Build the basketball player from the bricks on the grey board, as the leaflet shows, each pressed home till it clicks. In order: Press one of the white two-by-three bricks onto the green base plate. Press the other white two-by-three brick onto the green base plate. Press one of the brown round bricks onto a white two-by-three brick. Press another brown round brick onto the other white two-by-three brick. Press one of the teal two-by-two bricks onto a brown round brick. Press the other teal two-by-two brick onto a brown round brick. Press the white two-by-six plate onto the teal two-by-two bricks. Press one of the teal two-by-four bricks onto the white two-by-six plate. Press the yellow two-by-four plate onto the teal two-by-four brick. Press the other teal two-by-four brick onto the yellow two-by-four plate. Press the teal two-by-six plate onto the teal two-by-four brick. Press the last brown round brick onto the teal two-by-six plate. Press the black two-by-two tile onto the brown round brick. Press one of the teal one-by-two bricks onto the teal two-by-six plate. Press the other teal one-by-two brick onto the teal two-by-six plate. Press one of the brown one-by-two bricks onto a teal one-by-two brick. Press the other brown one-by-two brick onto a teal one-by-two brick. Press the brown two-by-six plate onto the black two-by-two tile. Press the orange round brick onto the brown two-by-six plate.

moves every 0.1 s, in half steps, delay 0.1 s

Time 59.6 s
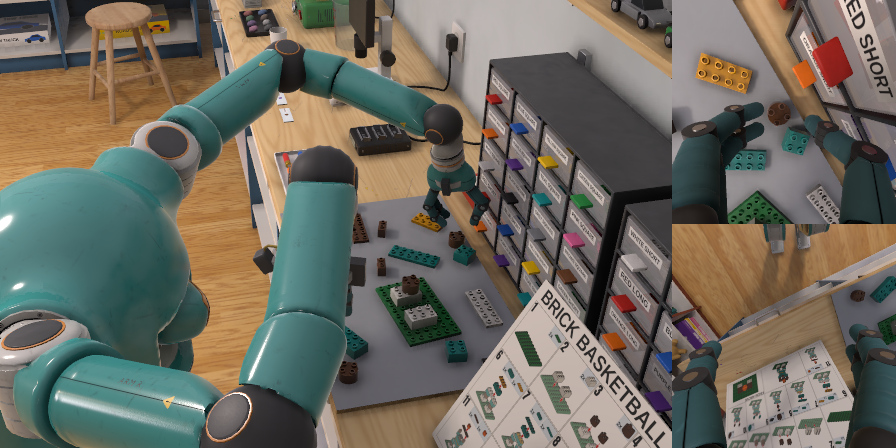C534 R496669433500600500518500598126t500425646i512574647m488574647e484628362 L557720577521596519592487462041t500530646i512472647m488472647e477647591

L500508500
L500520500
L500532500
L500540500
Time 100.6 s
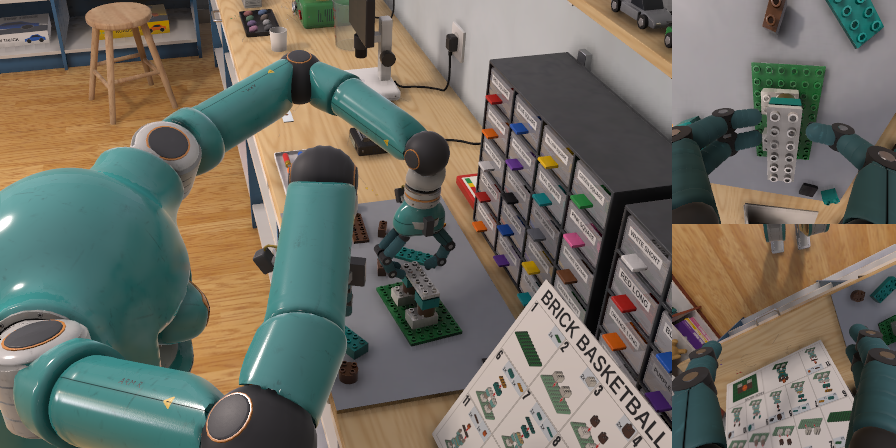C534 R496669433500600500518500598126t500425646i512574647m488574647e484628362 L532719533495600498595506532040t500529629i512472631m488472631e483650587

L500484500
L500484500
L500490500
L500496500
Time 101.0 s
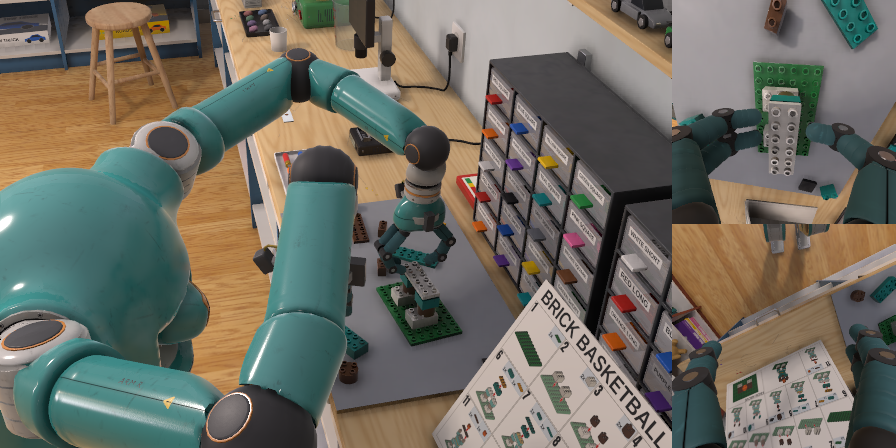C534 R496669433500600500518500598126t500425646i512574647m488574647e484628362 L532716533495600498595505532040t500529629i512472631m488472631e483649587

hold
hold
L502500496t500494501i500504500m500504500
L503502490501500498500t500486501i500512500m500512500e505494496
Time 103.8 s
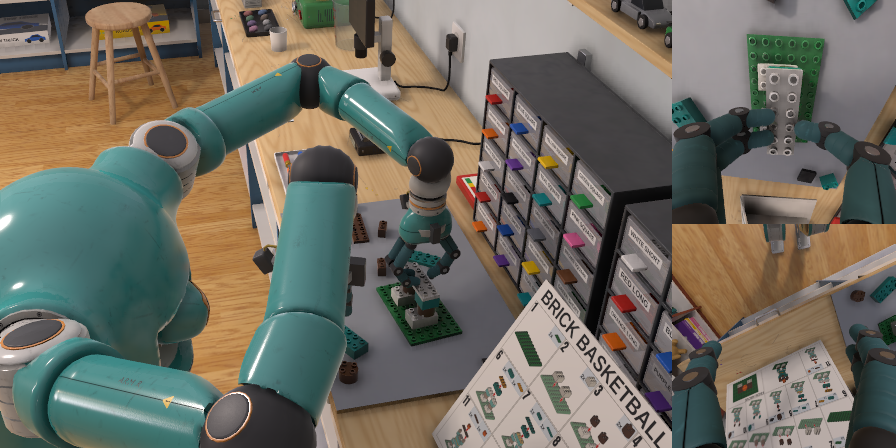C534 R496669433500600500518500598126t500425646i512574647m488574647e483628362 L535717526499600500595501532018t500519632i512484633m488483633e488650583

L482462491500490500500t500513500i500479499m500480499
L457468470500482500500i500491498m500491498
L430492452500476500500i500500498m500499498
L417516443500474500500t500502500
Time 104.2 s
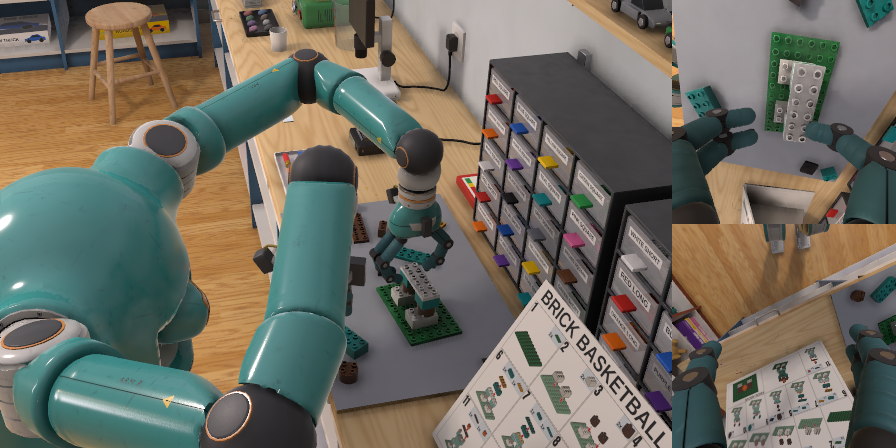C534 R496668433500600500518500598126t500425646i512574647m488574647e483628362 L528712522499600500591501541045t500529631i512467632m488468632e487648583

L415530442500472500500t500500499i500504499m500503499e512506490
L417540443500472500500e518512487
L423542448500474500500
L444542461500480500500
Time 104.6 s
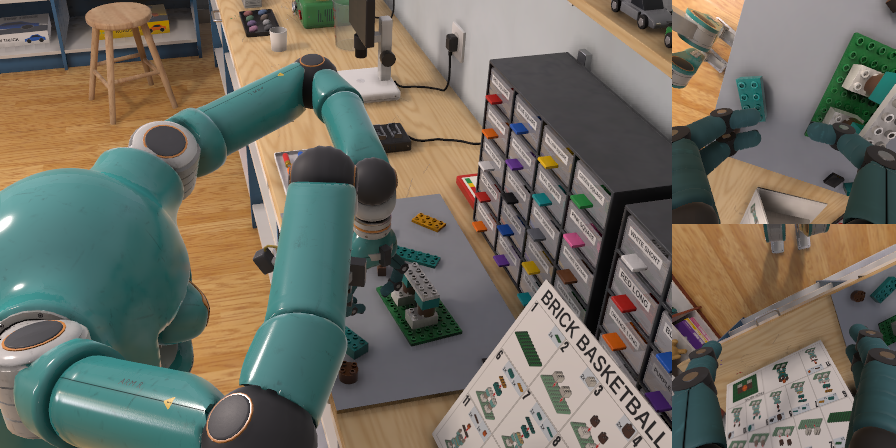C534 R496669433500600500518500598126t500425646i512574647m488574647e484628362 L510718510500600500581500559042t500530630i512471631m488471631e489650581

L465538477499488502500
L483522489497494501500
hold
L500500500500500500500
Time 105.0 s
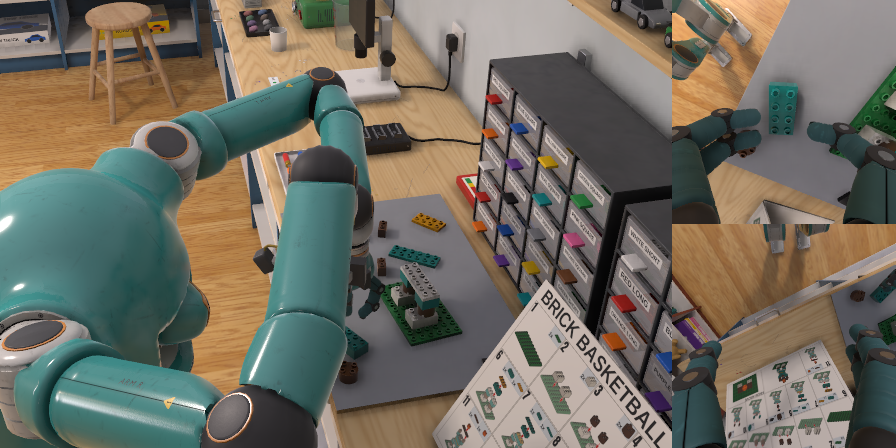C534 R496669433500600500518500598126t500425646i512574647m488574647e484628362 L503724505500600500576500565042t500530630i512471631m488471631e492654578

hold
L500502500
L500514500
L497526501
L497536501
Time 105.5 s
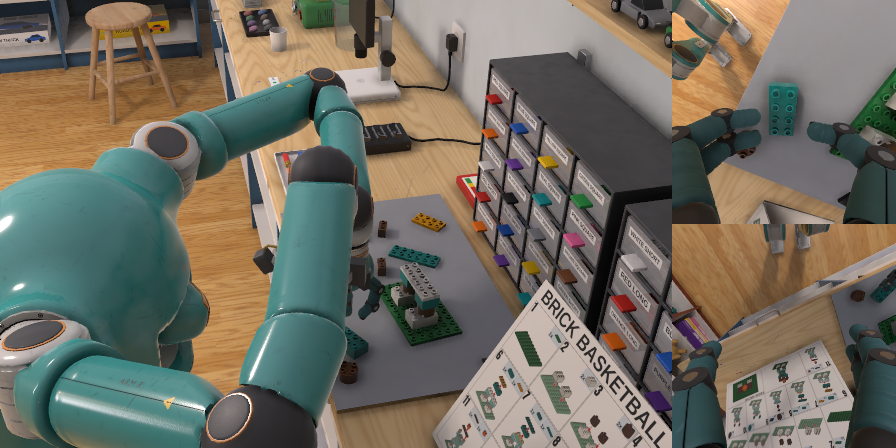C534 R496669433500600500518500598126t500425646i512574647m488574647e484628362 L504725505500600500576500565042t500530630i512471631m488471631e493655578

L499540502
L500534500
L500524500
L500512500
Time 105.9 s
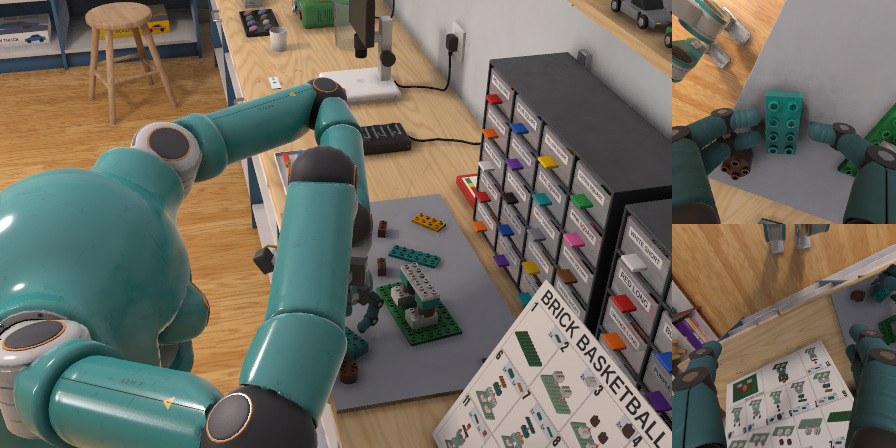C534 R496669433500600500518500598126t500425646i512574647m488574647e484628362 L503733505500600500576500565042t500530630i512471631m488471631e493660578

hold
hold
Lt500495500i500504500m500504500
Lt500487500i500512500m500512500
Li500512500m500512500
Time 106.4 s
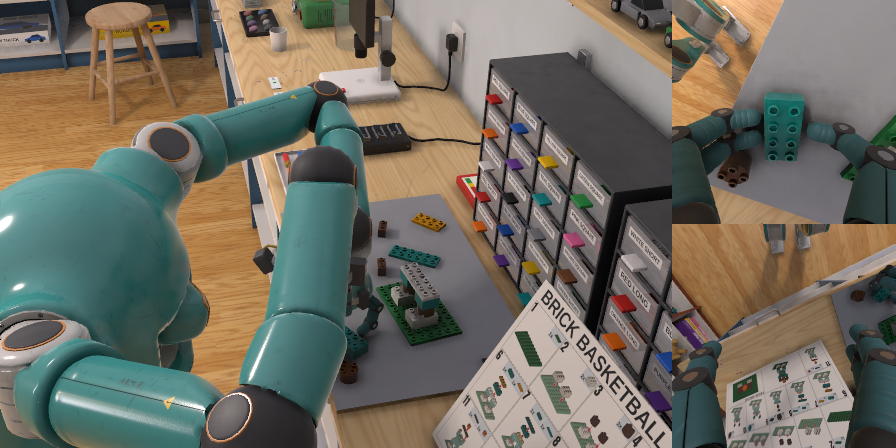C534 R496669433500600500518500598126t500425646i512574647m488574647e484628362 L503734505500600500576500565040t500529630i512472631m488472631e493661578

Lt500500499i500501500m500501500
Lt500496496i500504497m500504497
Lt500489492i500509494m500509494
L500498500t500485491i500512493m500512493
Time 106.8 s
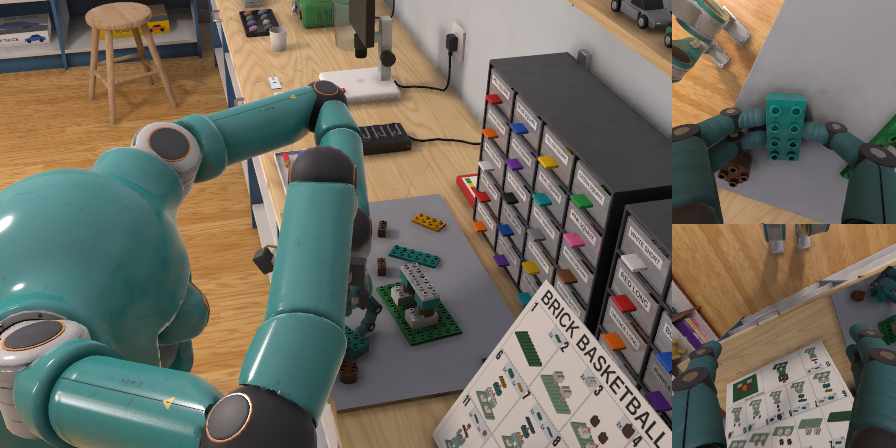C534 R496669433500600500518500598126t500425646i512574647m488574647e484628362 L503734505500600500576500565029t500524630i512478631m488478631e493660578

L502478501500502500500t500487493i500511495m500511495
L507454504500504500500t500485493i500514495m500514495
L522434514500510500500t500485492i500513495m500513495e488454514
L536424526500518500500e481446515
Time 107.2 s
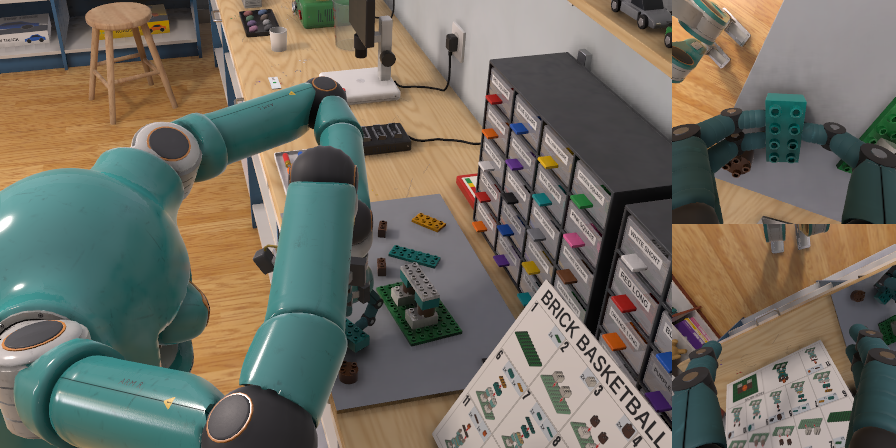C534 R496669433500600500518500598126t500425646i512574647m488574647e484628362 L503731506500600500577500564026t500522629i512479629m488479629e492658578

L549426535500522500500t500484492
L560434541500524500500
L570452548501524503500
L577466552500524500500
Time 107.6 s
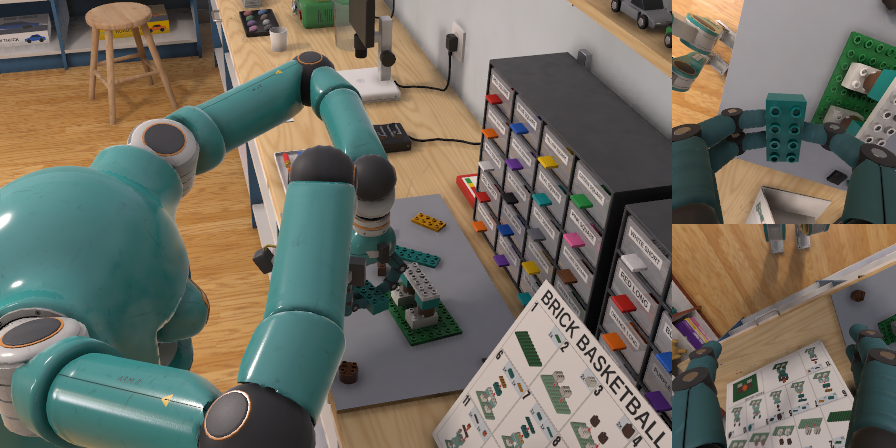C534 R496669433500600500518500598126t500425646i512574647m488574647e483628362 L514715513500600500586500551026t500522629i512479630m488479630e488648582

L578486555500522500500
L574500553500520500500
L556514539500516500500
L534522522501510498500
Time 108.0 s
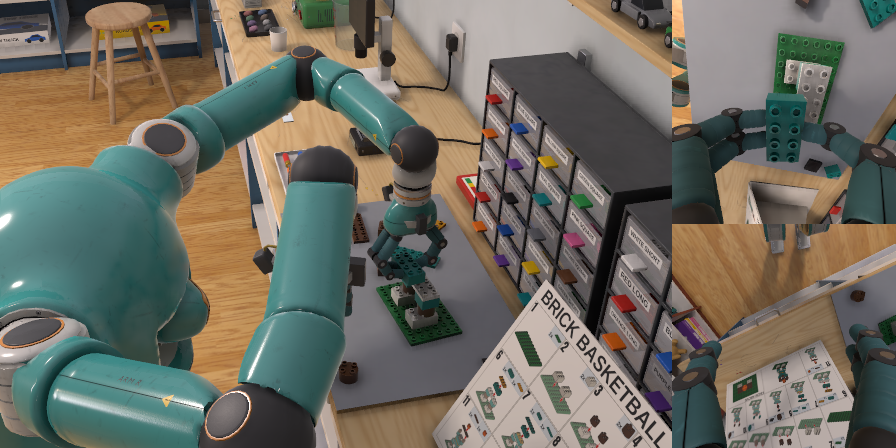C534 R496669433500600500518500598126t500425646i512574647m488574647e483628362 L530710524499600499593501537026t500522629i512479630m488479630e486647584

L513518509
hold
L500500500
hold
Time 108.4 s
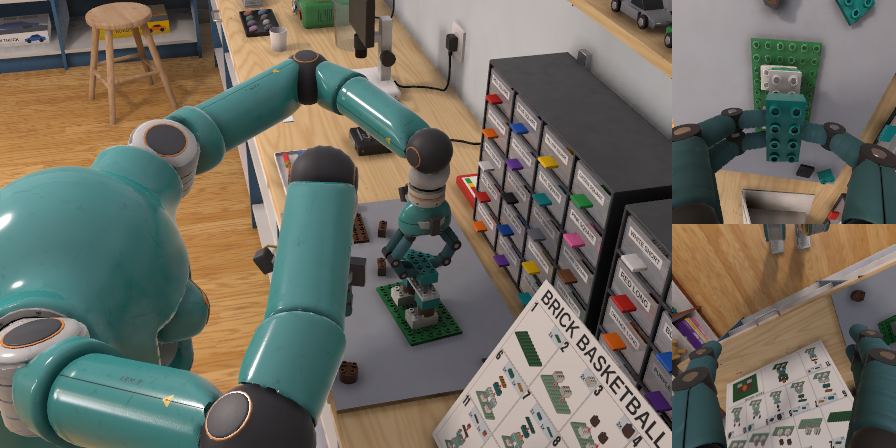C534 R496669433500600500518500598126t500425646i512574647m488574647e483628362 L535714527499600500594501533026t500522629i512479630m488479630e486649584

L500500500
L499506502501502498500
L497510501502502496500
L497510501
L498508499
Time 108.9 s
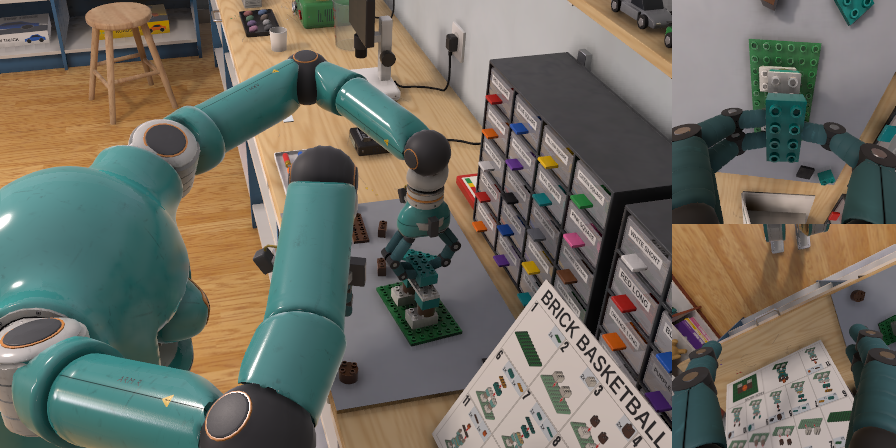C534 R496669433500600500518500598126t500425646i512574647m488574647e483628362 L534715527501600500595499532026t500522629i512479630m488479630e486649584

L500508500
L500506500
L500506500
L500506500
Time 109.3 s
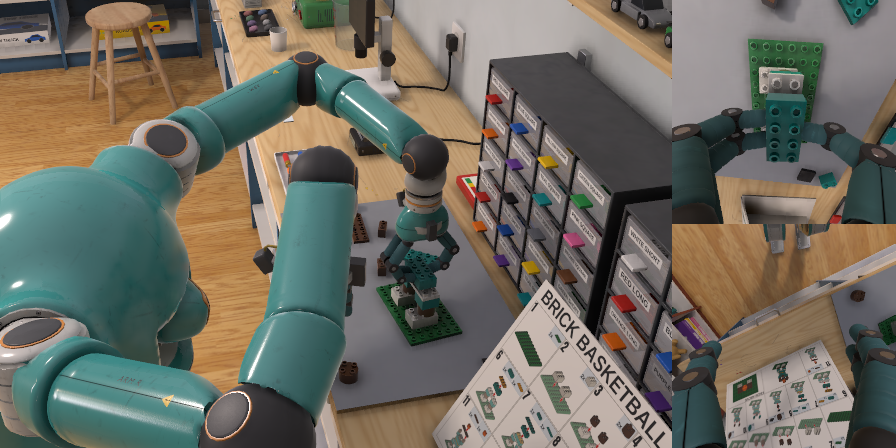C534 R496669433500600500518500598126t500425646i512574647m488574647e483628362 L534716527501600500595499532026t500522629i512479630m488479630e486650584

L499514502
L499524502
L496532503
L495538504
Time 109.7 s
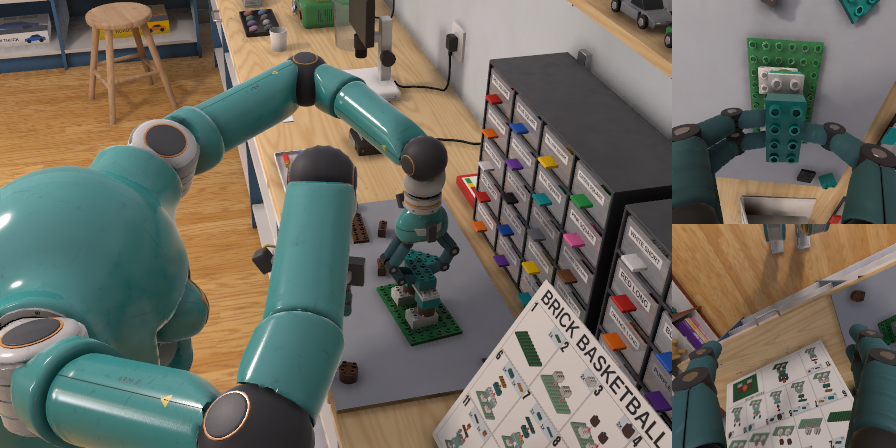C534 R496668433500600500518500598126t500425646i512574647m488574647e483628362 L534717527502600500595498532026t500522628i512479629m488479629e486650584

L495532504
hold
L498518504
L499506502
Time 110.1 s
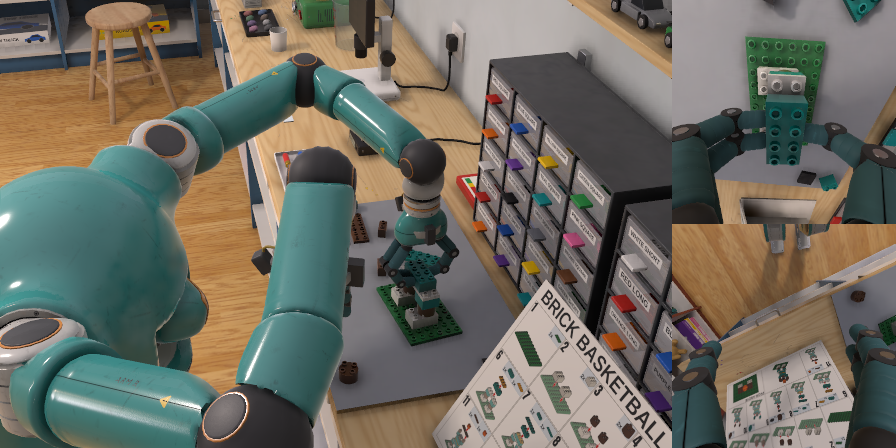C534 R496669433500600500518500598126t500425646i512574647m488574647e483628362 L534718527502600500595498532026t500522628i512479628m488479628e486651584

L499504502
hold
hold
hold
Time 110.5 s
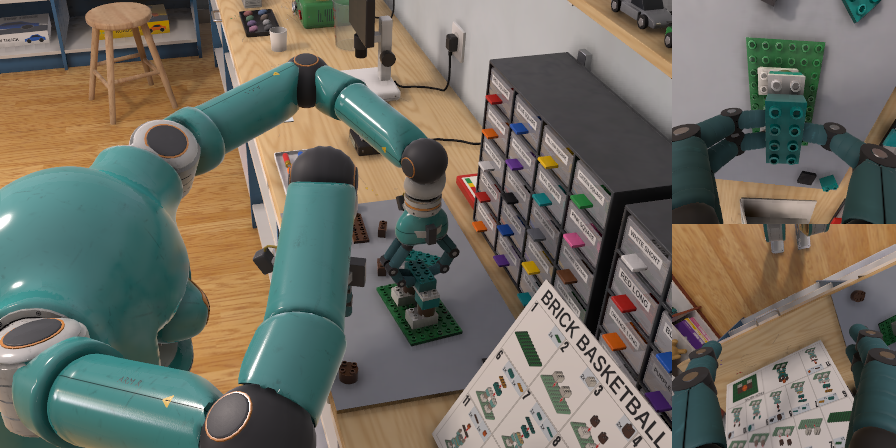C534 R496669433500600500518500598126t500425646i512574647m488574647e483628362 L534718527501600500595499532026t500522628i512479629m488479629e486651584

L499504502t500488494i500511496m500511496
L500502500t500496498i500504499m500504499
Lt500501500i500499500m500499500
Lt500502500i500498500m500498500
Lt500503500i500497500m500497500
L499498502t500504501i500497500m500497500
L500478504500498500500i500497500m500497500
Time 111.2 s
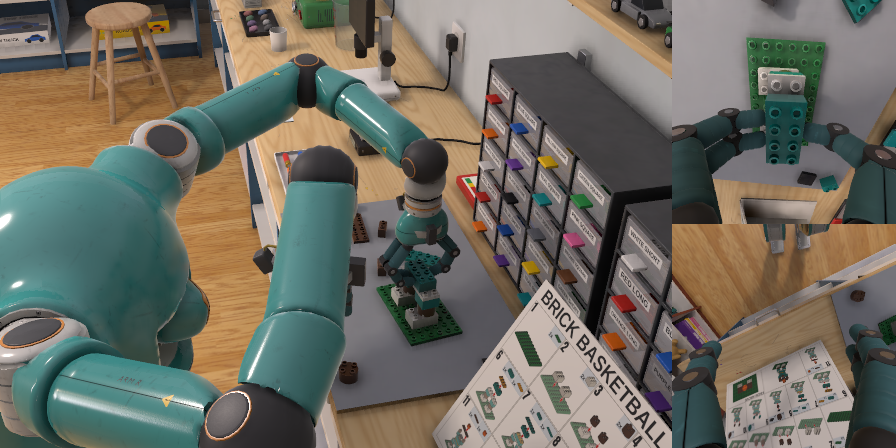C534 R496669433500600500518500598126t500425646i512574647m488574647e483628362 L534718527501600500595499532032t500525628i512476630m488476629e486651584

L502456513500494500500t500502500
L508452545500486500500t500501500i500498501m500498501
L513462579500480500500t500501500e460468529
L516478599500478500500
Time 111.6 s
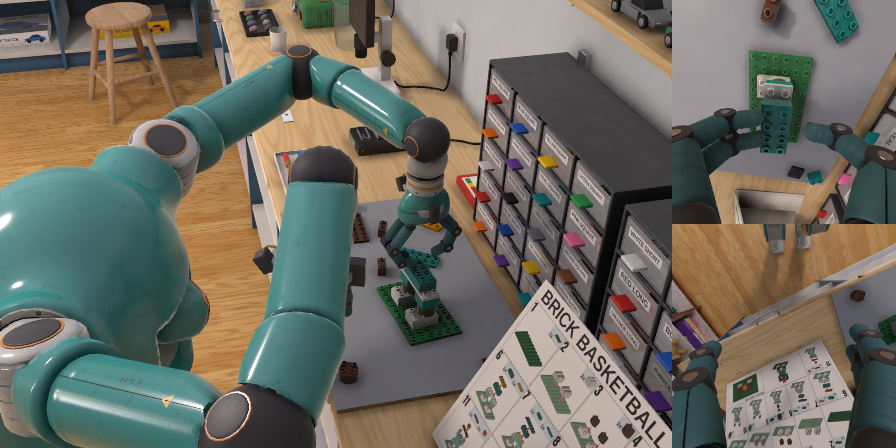C534 R496669433500600500518500598126t500425646i512574647m488574647e483628362 L535710534501600501592499539037t500528629i512474630m488474630e484647586

L517492604499478502500
L518502607499476502500
L518506607500476500500
L519514605500476500500
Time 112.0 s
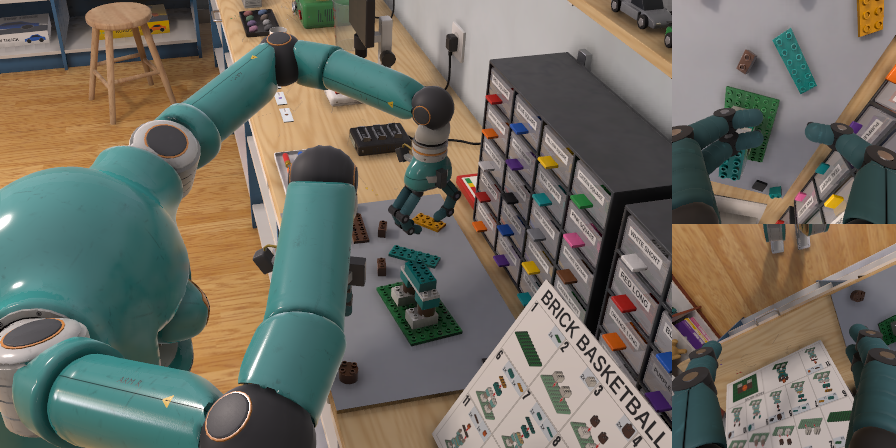C534 R496669433500600500518500598126t500425646i512574647m488574647e483628362 L539708556500600500584500554038t500528629i512473630m488473630e475644592

L518522602500476500500
L517534600500476500500
L516540599502478501500
L516546594502478501500
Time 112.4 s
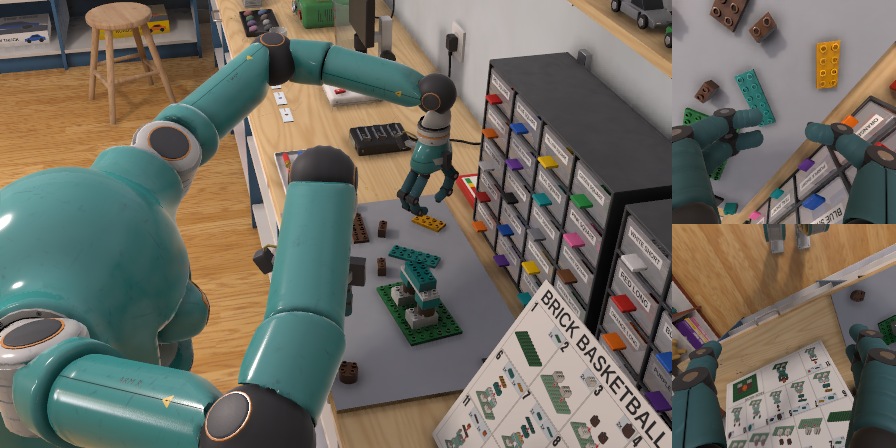C534 R496669433500600500518500598126t500425646i512574647m488574647e483628362 L543714578500600499573500568038t500528629i512473630m488473630e471645594

L514550584500478500500
L510548562501484498500
L506540540501490498500
L504522518
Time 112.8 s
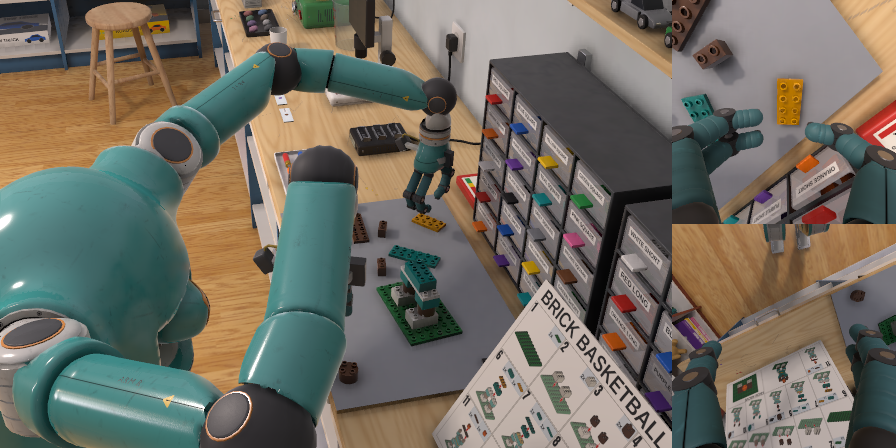C534 R496669433500600500518500598126t500425646i512574647m488574647e483628362 L546724594500600500563500577038t500528629i512473630m488473630e472649594

hold
L501500498
hold
L500502500
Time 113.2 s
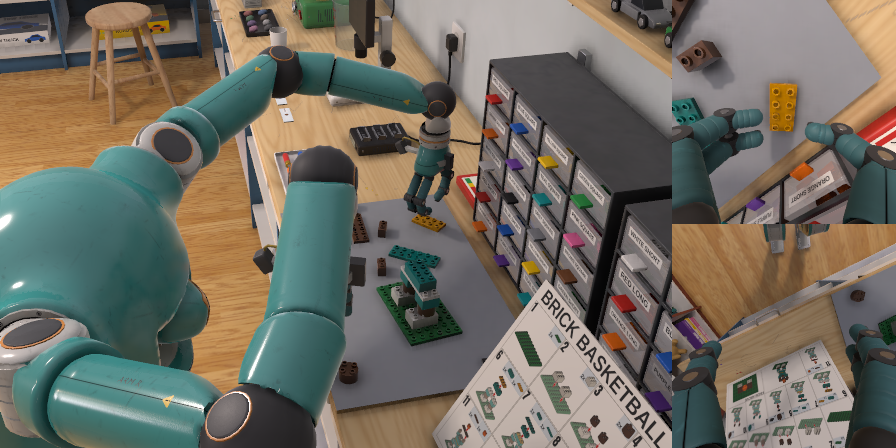C534 R496669433500600500518500598126t500425646i512574647m488574647e483628362 L546726595500600500562500578038t500528629i512473630m488473630e473651594

L498512499
L498526499502500501500
L498538499e509506496
L500542500
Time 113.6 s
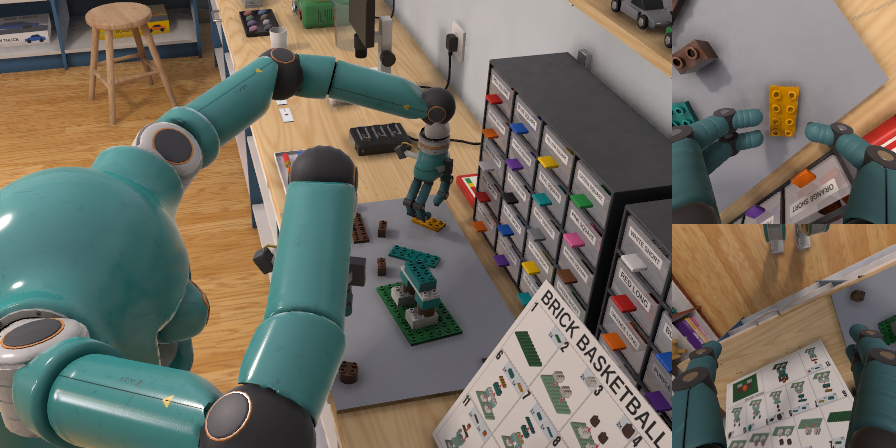C534 R496669433500600500518500598126t500425646i512574647m488574647e483628362 L546728595500600500562500578038t500528629i512473630m488473630e473652594

L500534500
L500524500
L500512500
hold
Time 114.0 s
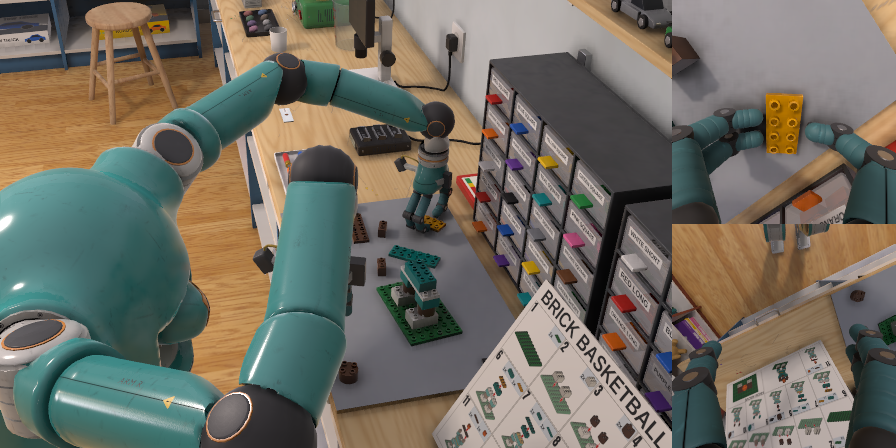C534 R496669433500600500518500598126t500425646i512574647m488574647e484628362 L546736595500600500562500578038t500528629i512473630m488473630e475654593

hold
Lt500491500i500508500m500508500
Lt500498500i500501500m500501500
Lt500497499i500502499m500502499
Lt500496498i500503498m500503498
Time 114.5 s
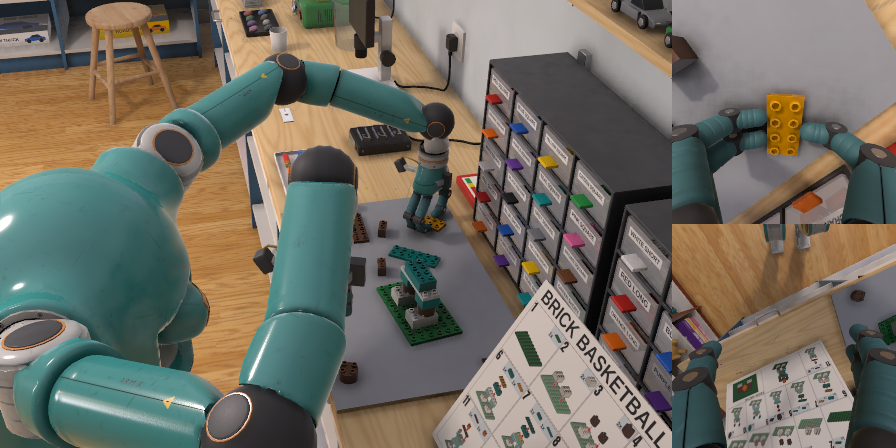C534 R496669433500600500518500598126t500425646i512574647m488574647e484628362 L546736595500600500562500578029t500524629i512477631m488477630e475654593

Lt500493497i500505498m500505498
Lt500495498
Lt500498500i500502500m500502500
L500502500t500499500i500501500m500501500
hold
Lt500498500i500502500m500502500
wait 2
L500500500
L500498500
L500484496
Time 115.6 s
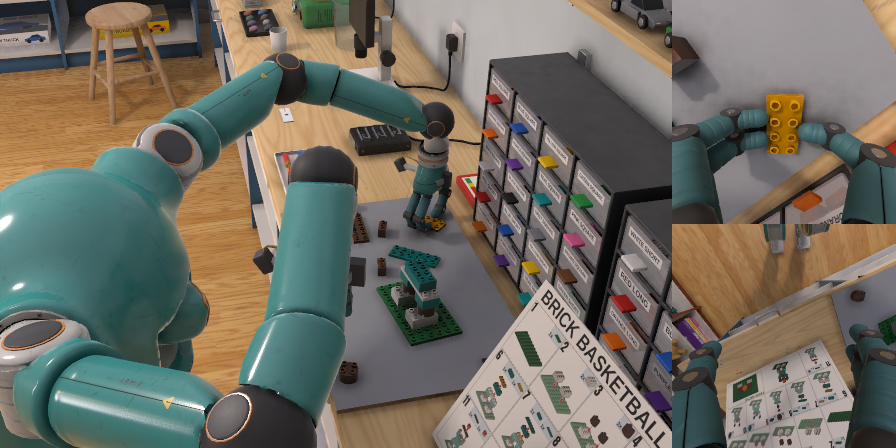C534 R496669433500600500518500598126t500425646i512574647m488574647e484628362 L546736595500600500562500578026t500522629i512478630m488478630e475654593

L497462489500502500500i500502500
L494446468500508500500t500497499i500502500m500502500
L490442438500516500500m500503500
L488444417500522500500t500496498i500503499m500503499
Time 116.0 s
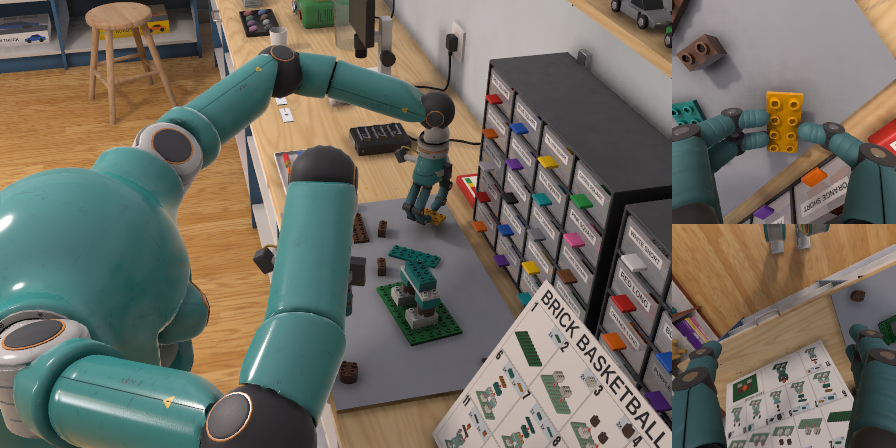C534 R496669433500600500518500598126t500425646i512574647m488574647e484628362 L545727590500600500565500576025t500521629i512479630m488479630e473650594

L486450407500524500500t500495498i500504499m500504499
L485454404499524502500i500505498m500505498
L485456404499524502500t500494497
L486458402499524502500t500493497i500506498m500506498
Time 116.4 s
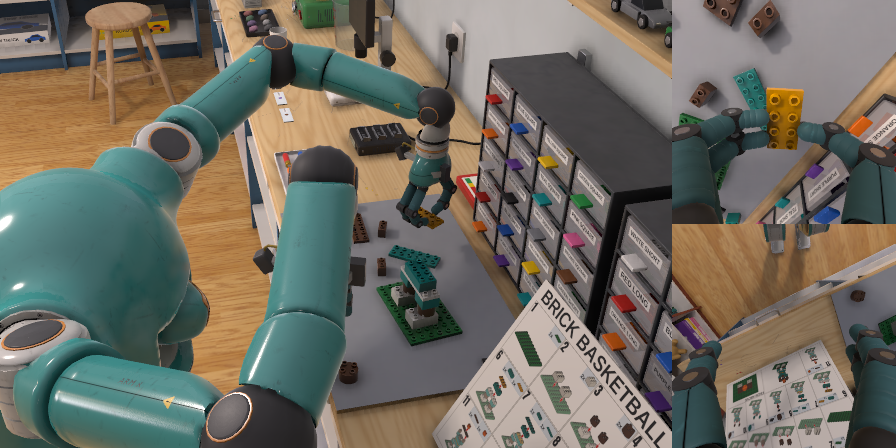C534 R496669433500600500518500598126t500425646i512574647m488574647e484628362 L542718573500600501576499565025t500521629i512479630m488479630e472646594

L484458401500524500500
L484464401500524500500
L483470399497524501500e534496478
L484480397499524502500e543498471
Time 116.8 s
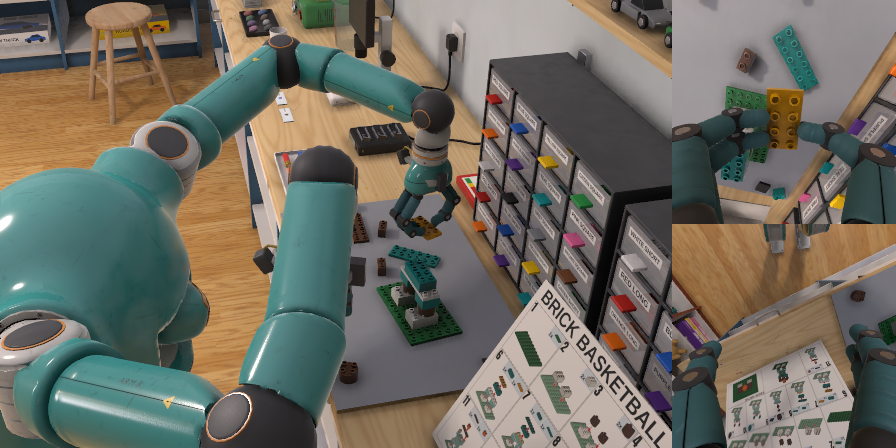C534 R496669433500600500518500598126t500425646i512574647m488574647e484628362 L539709552500600501587499550025t500521629i512479631m488479631e476645591

L484492397499522502500e544506469
L487508414499518502500e541512470
L492516442498512499500
L494520468500508500500
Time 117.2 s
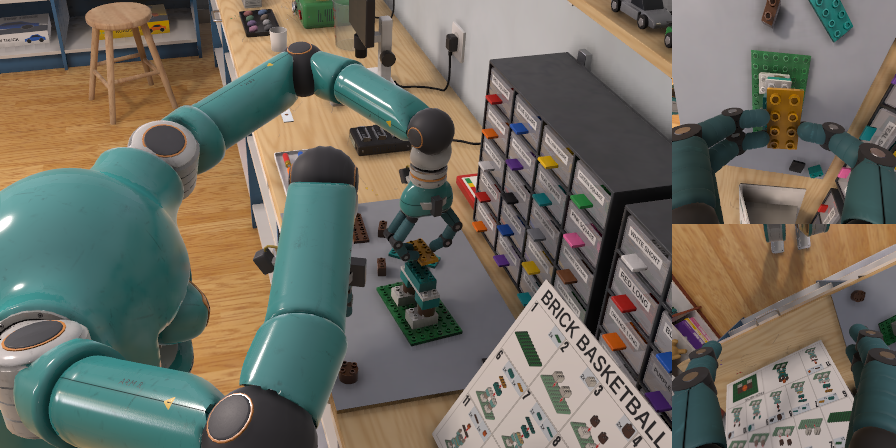C534 R496669433500600500518500598126t500425646i512574647m488574647e484628362 L535707531499600501594500535025t500521630i512479631m488479631e484646585

hold
hold
hold
L501504498497500501500
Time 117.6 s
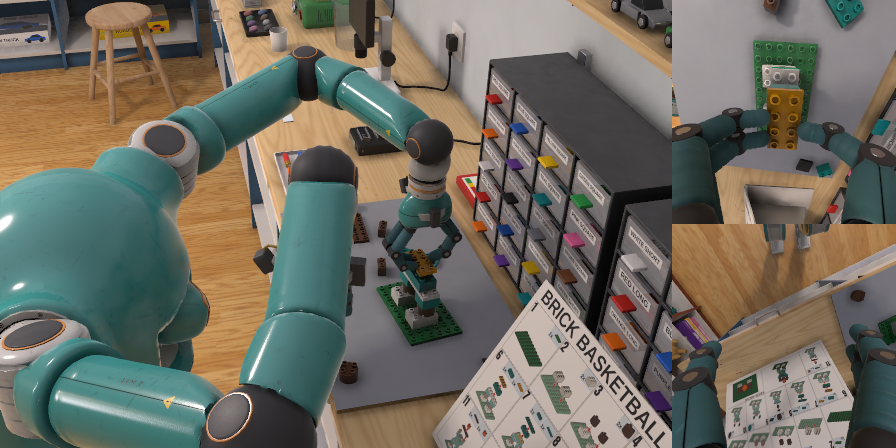C534 R496669433500600500518500598126t500425646i512574647m488574647e484628362 L535709527500600501595500532025t500521630i512479630m488479631e487647583

L501506494496500503500
L500508496498500504500
L501506498
L500506500
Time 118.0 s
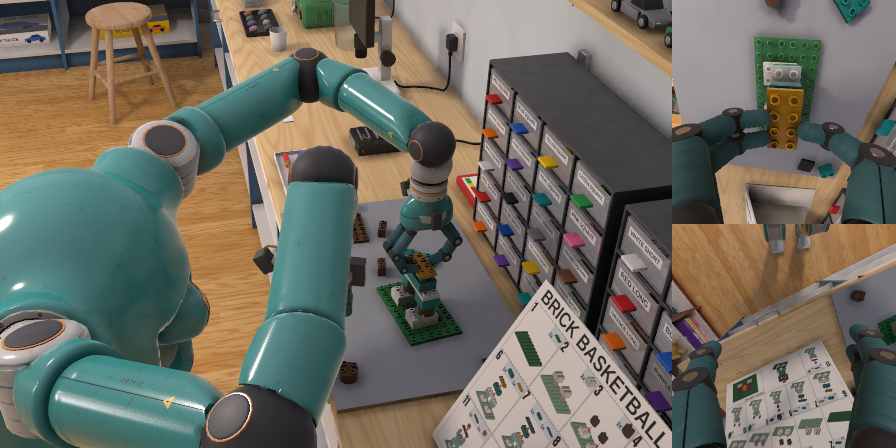C534 R496669433500600500518500598126t500425646i512574647m488574647e484628362 L535711526498600499595502532025t500521630i512480630m488479631e487648583

L500506500
L500506500
L500506500
L500506500
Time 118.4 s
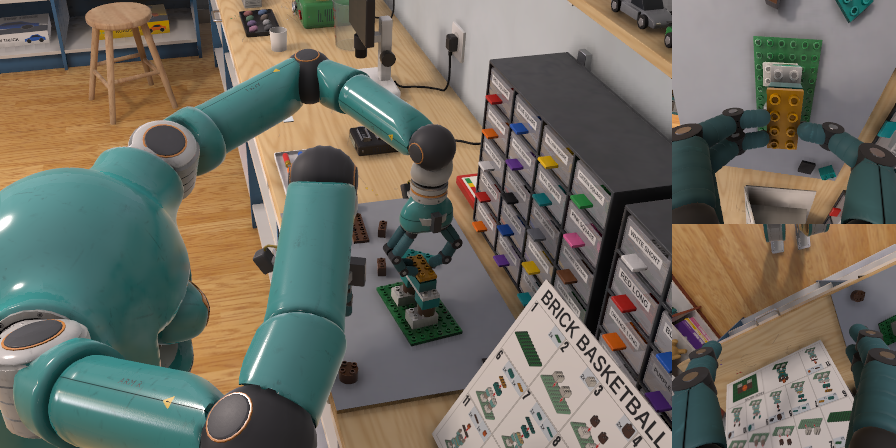C534 R496669433500600500518500598126t500425646i512574647m488574647e484628362 L535712526498600499595502532024t500521630i512480630m488479631e487648583

L500508500
hold
hold
L500506500
L500504500
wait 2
L500500500
hold
Lt500492496m500507497
hold
Lt500495498i500503499m500504498
Lt500499500i500501500m500501500
Lt500501500i500499500m500499500
Lt500503500i500497500m500497500
Lt500505500i500496500m500495500
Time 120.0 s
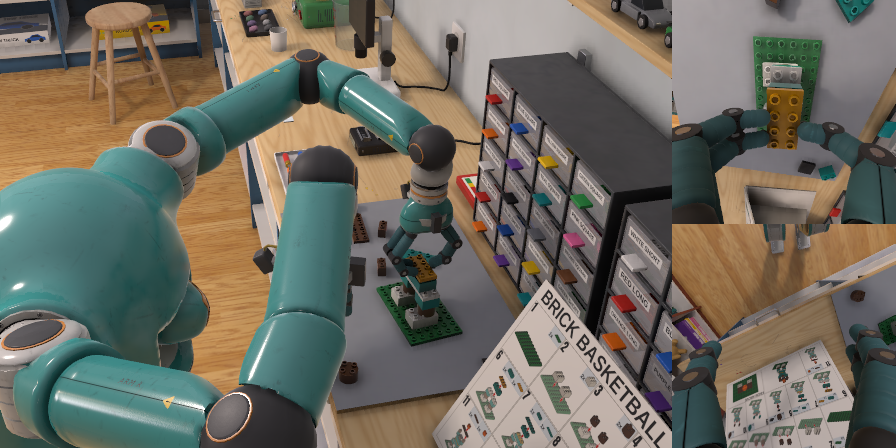C534 R496669433500600500518500598126t500425646i512574647m488574647e484628362 L535712526498600499595502532025t500521630i512480630m488479631e487648583

Lt500507500i500493500m500493500
Lt500506500m500495500
hold
hold
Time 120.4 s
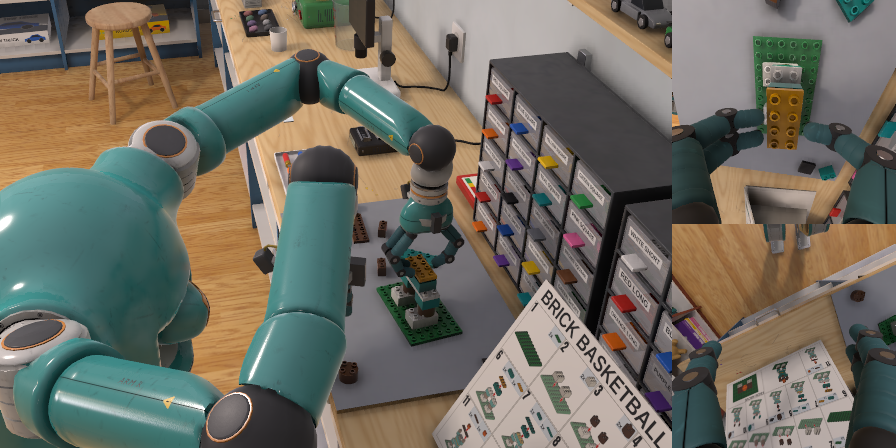C534 R496669433500600500518500598126t500425646i512574647m488574647e484628362 L535712526498600499595502532036t500527630i512474630m488473631e487648583

hold
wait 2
L500498500
L500494500
L500488500
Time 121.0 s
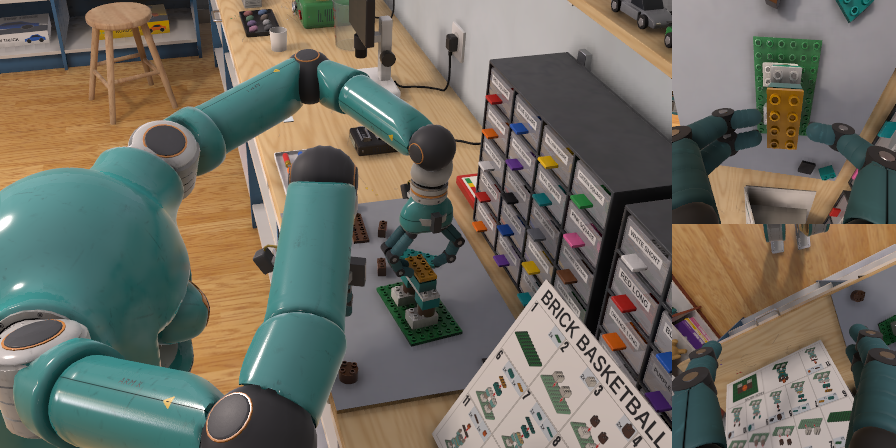C534 R496669433500600500518500598126t500425646i512574647m488574647e484628362 L535712526498600499595502532040t500529630i512472630m488472631e487648583

L500486500
L500488500
hold
hold
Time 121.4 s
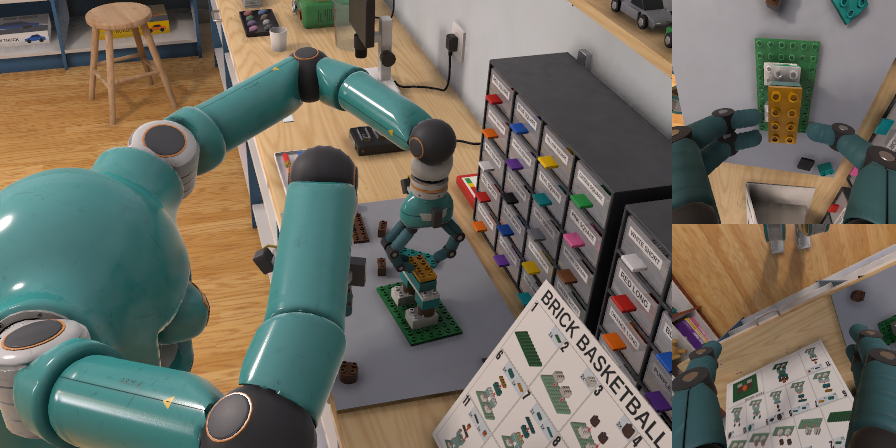C534 R496669433500600500518500598126t500425646i512574647m488574647e484628362 L535709526498600499595502532040t500529630i512472630m488472631e487647583

L500500500
hold
Lt500491500i500507500m500507500
L499500502t500486500i500512500m500513500
L498502504i500512500
L498502504501500498500t500500498i500501499m500502498
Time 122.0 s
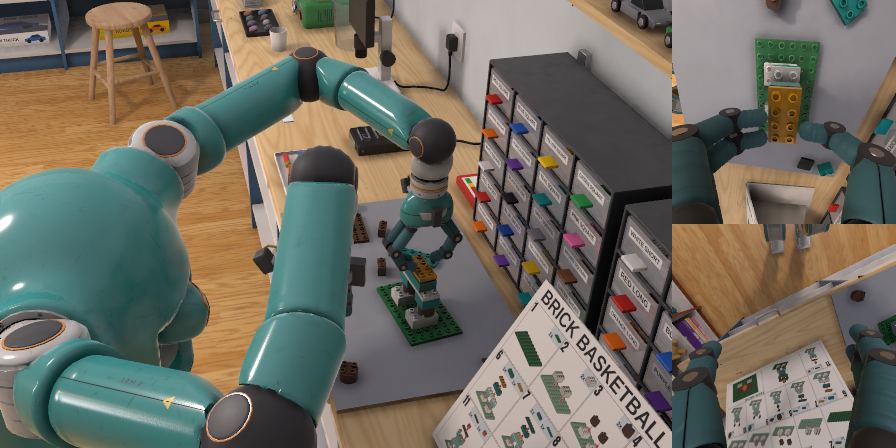C534 R496669433500600500518500598126t500425646i512574647m488574647e484628362 L535709526498600499595502532023t500520630i512479631m488479631e487647583

L500502504t500506500i500501500m500502499
L500502504t500502500i500503500m500503500
L500502504t500498501
L498502504t500494500
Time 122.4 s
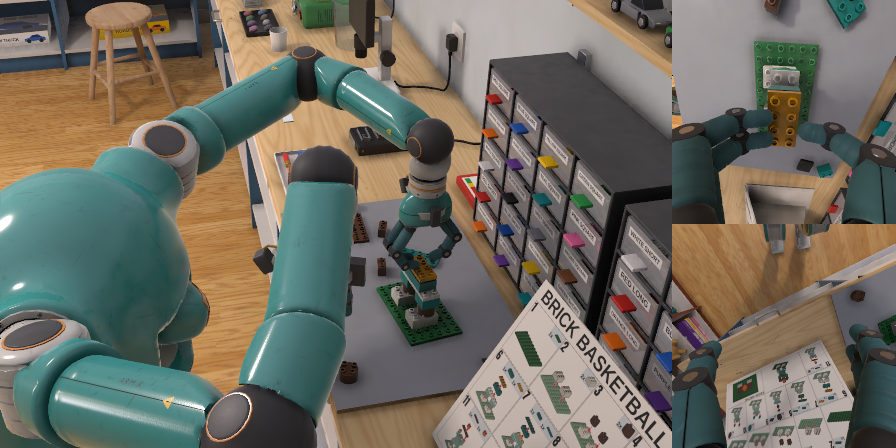C534 R496669433500600500518500598126t500425646i512574647m488574647e484628362 L534709527499600500595501532022t500522629i512482630m488483630e486647584

L498502504t500496499i500502499m500502499
Lt500491495i500507497m500507496
L499502502t500500499i500501500m500501500
L499506502t500497499i500504499m500504499
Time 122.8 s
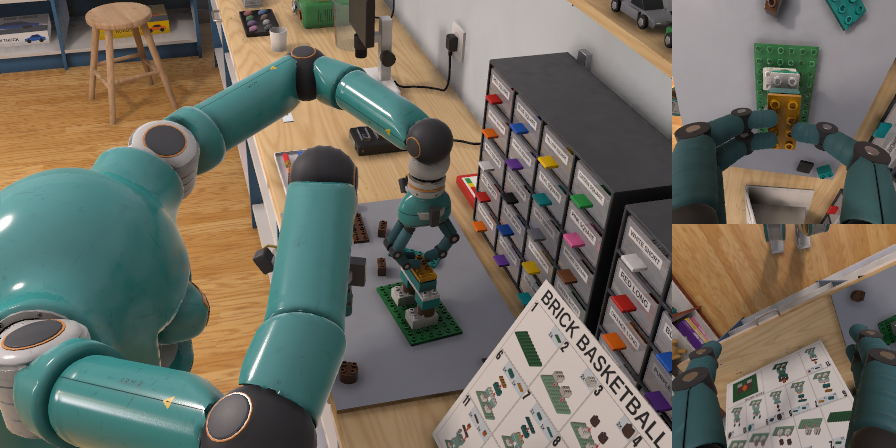C534 R496669433500600500518500598126t500425646i512574647m488574647e484628362 L534710528499600500595501532008t500514627i512488629m488488629e486647584

L499510502t500502503i500497502m500497502
L499518502
L498524504
L496532503t500502502i500497502m500496502
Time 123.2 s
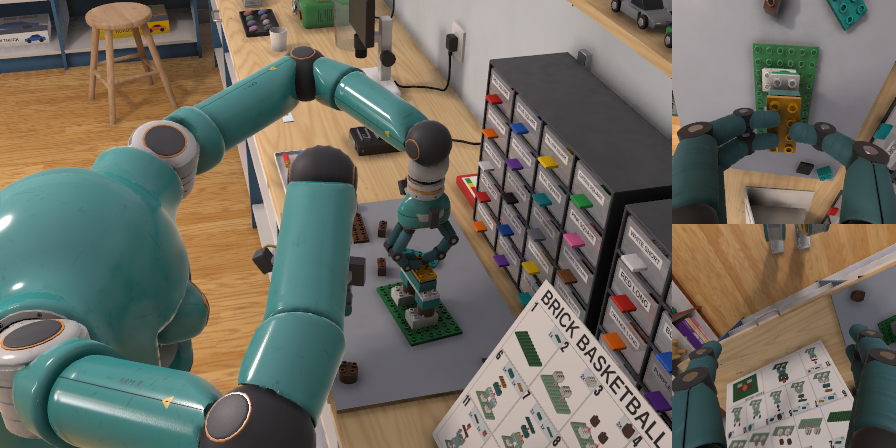C534 R496668433500600500518500598126t500425646i512574647m488574647e484628362 L534711528499600499595501532008t500514628i512488629m488488629e486647584

L496536503502500501500t500503503i500496502m500496503
L495532504i500496503m500495504
L496524503t500503505i500496505m500495505
L499508502t500502503i500496504m500496504
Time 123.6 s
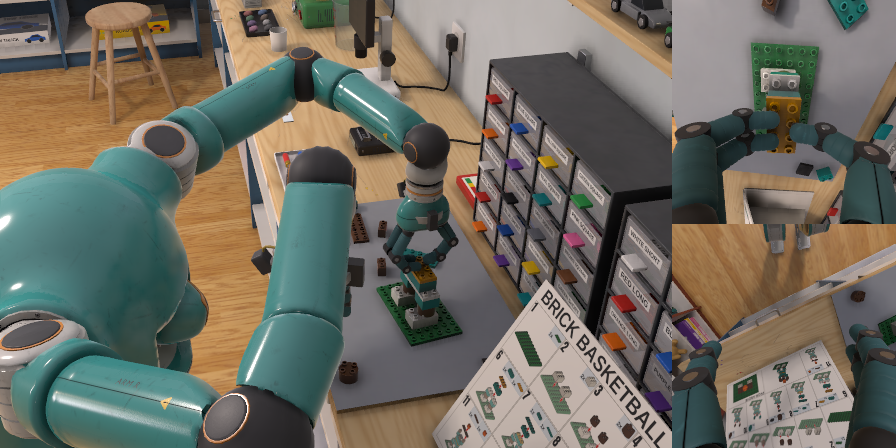C534 R496669433500600500518500598126t500425646i512574647m488574647e484628362 L534712528500600500595500532008t500514627i512488627m488488627e485648584

L500498500t500499501i500499502m500499502
L498498499t500498500i500501501m500501501
L498498499t500498500
Lt500502501i500498501m500498501
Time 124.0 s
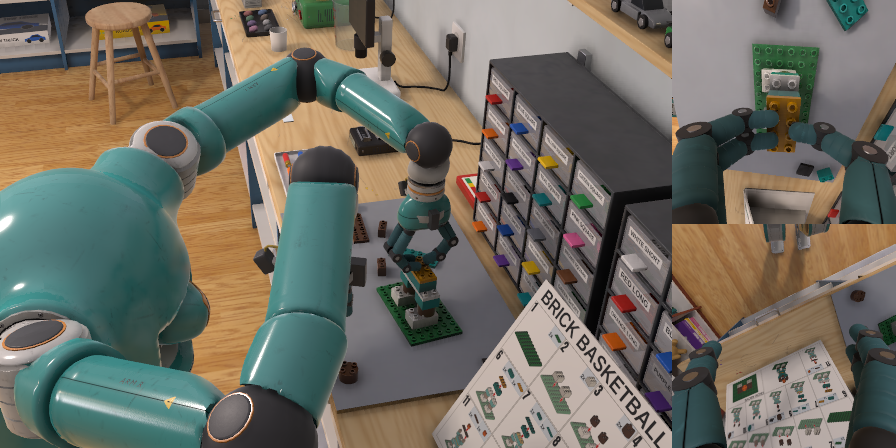C534 R496669433500600500518500598126t500425646i512574647m488574647e484628362 L534711528499600500595501532008t500513628i512488630m488488629e486648584

Li500498501m500497501
Lm500498501
hold
hold
R500500500 L493478510t500509501i500491500m500492500
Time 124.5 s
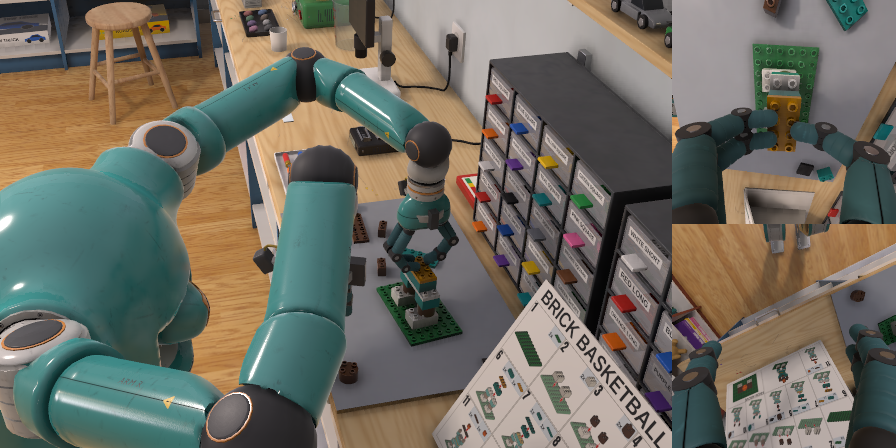C534 R496669433500600500518500598126t500425646i512574647m488574647e484628362 L534711528499600500595501532011t500515629i512486630m488486630e486648584

L482460522500498500500t500515502i500485500m500485500
L459462548500496500500
L439478572500494500500
L430492585500492500500
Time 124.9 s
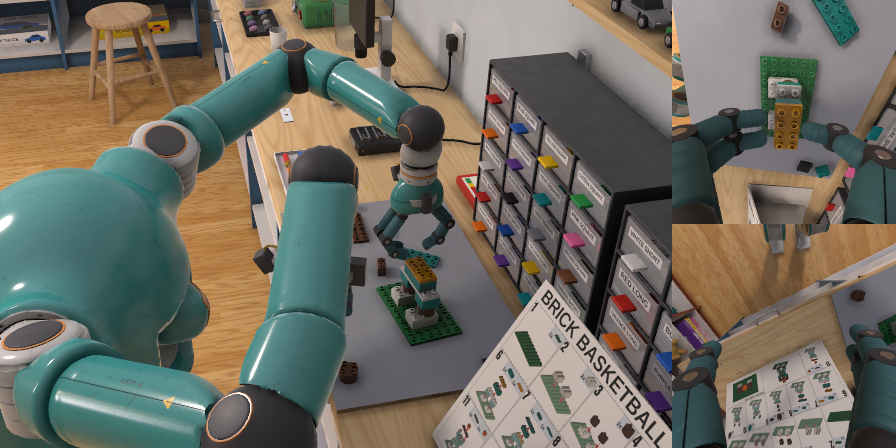C534 R496669433500600500518500598126t500425646i512574647m488574647e484628362 L530705533499600500594501533035t500527631i512475631m488475630e480644588

L427498586500494500500
L427504586500494500500t500500499
L427508586500494500500
L427518586500494500500t500500499
